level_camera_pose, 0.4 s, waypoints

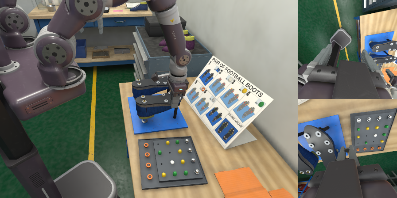R 123 521 638, 0 100 0, 19 0 -98, 14. L -285 333 983, 0 100 0, 99 0 -16, 94. Base. Camera 724, 2 62 79, 100 -3 0
R531630409500600500519500402014 L429583496500600500599500484094 B500500500

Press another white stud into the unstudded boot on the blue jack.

R537628433500600500520500402000
